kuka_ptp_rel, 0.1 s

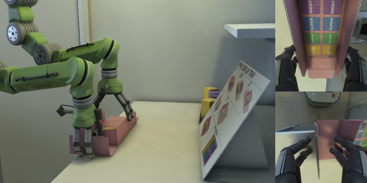R joints 2 -7 44 60 150 122 47, 500 -160 26, 0 21 -98, -1 98 21, 62, tips 18 -34 146, 18 44 147, -18 32 147, -18 -34 147. L joints -18 -4 50 55 45 -127 62, 502 62 62, 1 1 -100, -100 2 -1, 126, tips 19 75 145, 18 -74 146, -18 -74 146, -18 76 146. Torso joints 757. Base. Camera 868 -1044 405, -22 95 -21, 97 22 -2

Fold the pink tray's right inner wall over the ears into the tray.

R: PTP_REL {A1 0.00, A2 -0.06, A3 0.02, A4 0.05, A5 0.00, A6 0.01, A7 -0.01}
R: GRIP(71.7)
R: SET_index({index_x 0.0, index_y -6.1, index_z 1.5})
R: SET_middle({middle_x 0.0, middle_y 1.2, middle_z 0.6})
L: PTP_REL {A1 -0.01, A2 -0.06, A3 0.03, A4 0.04, A5 0.00, A6 -0.01, A7 0.02}
L: GRIP(119.1)
L: SET_thumb({thumb_x 0.6, thumb_y 2.2, thumb_z -1.2})
L: SET_index({index_x 0.0, index_y -2.0, index_z -1.1})
L: SET_middle({middle_x 0.0, middle_y -3.8, middle_z -0.8})
L: SET_ring({ring_x 0.0, ring_y 2.8, ring_z -0.6})
